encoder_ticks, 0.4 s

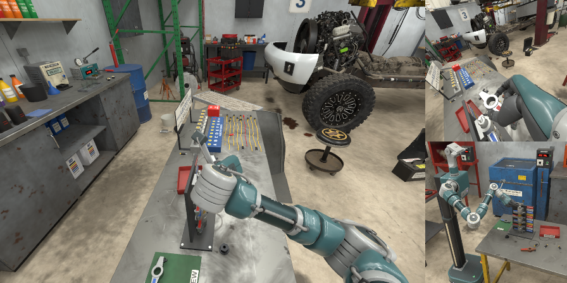R joints 59 24 -61 119 7 -108 134, 583 -10 1128, 65 40 -65, 53 -85 0, 18, tips 14 24 124, 15 68 125, 7 45 63, -10 43 56, -22 42 51. Torso joints 767. Base. Camera 144 -2 1509, 84 0 -55, 0 -100 0
2722,2326,1350,3406,2129,822,3567,18,14,24,124,15,68,125,7,45,63,-10,43,56,-22,42,51,767,0,0,2048

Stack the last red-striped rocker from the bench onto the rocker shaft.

2727,2268,1332,3359,2102,810,3575,3,18,50,116,19,43,116,7,45,63,-10,43,55,-22,42,51,767,0,0,2048
